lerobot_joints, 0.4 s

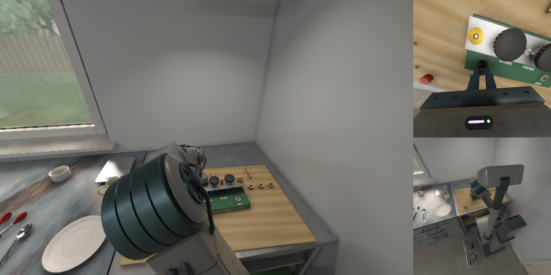R joints -72 29 -70 115 33 58 145, 466 123 995, 1 0 -100, 37 -93 0, 13. Torso joints 500. Base. Camera 14 137 1538, 87 -13 -48, -14 -99 0
{"j1.pos": -72.4, "j2.pos": 29.3, "j3.pos": -70.0, "j4.pos": 115.3, "j5.pos": 32.6, "j6.pos": 58.1, "j7.pos": 144.5, "grip.pos": 12, "t1.pos": 499.7, "forward.pos": 0.0, "left.pos": 0.0, "turn_left.pos": 0.0}

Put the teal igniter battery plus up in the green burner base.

{"j1.pos": -72.3, "j2.pos": 29.4, "j3.pos": -69.8, "j4.pos": 115.4, "j5.pos": 32.9, "j6.pos": 57.8, "j7.pos": 144.3, "grip.pos": 0, "t1.pos": 499.8, "forward.pos": 0.0, "left.pos": 0.0, "turn_left.pos": 0.0}
